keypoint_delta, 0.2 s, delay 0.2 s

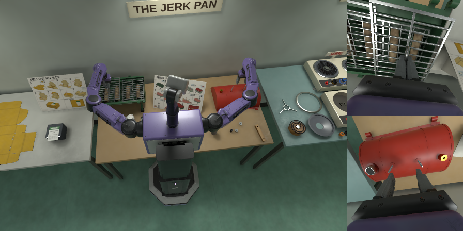R 545 1356 1062, 0 100 0, -99 0 -12, 57. L -531 1368 1024, 0 100 -1, -99 0 -11, 7. Base. Camera 1591, 0 88 48, 100 0 0

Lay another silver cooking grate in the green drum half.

R500500499 L502508500508500500494500498
